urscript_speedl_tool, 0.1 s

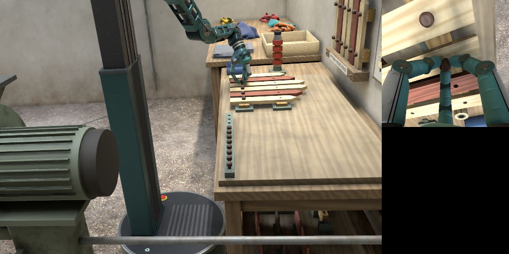R 204 559 1729, 0 100 0, -57 0 82, 16, tips 0 -16 151, 14 8 152, -14 8 152. Base. Camera 1401, -4 42 91, 100 9 0

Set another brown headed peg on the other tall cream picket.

speedl(in_tool([0.004, 0.021, -0.094, 0.00, 0.00, 0.00]), a=5)
rq_move(216)
set_thumb([0.000, -0.023, 0.000])
set_index([0.043, 0.017, -0.007])
set_middle([-0.053, 0.027, -0.007])
set_base([0.000, 0.000, 0.00])
